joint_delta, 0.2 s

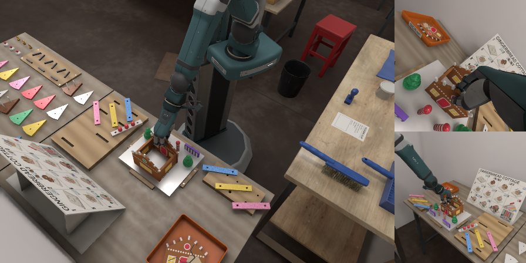R joints 69 29 121 -6 -7, 257 -479 118, -7 -1 -100, 45 -90 -2, 4, tips 16 36 125, 24 56 125, 6 54 125. Torso joints 632. Base. Camera 788 -723 941, -49 36 -79, 52 85 7

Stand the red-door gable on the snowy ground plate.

R500504500495500496t499508497i499497499m499494497 B500500500
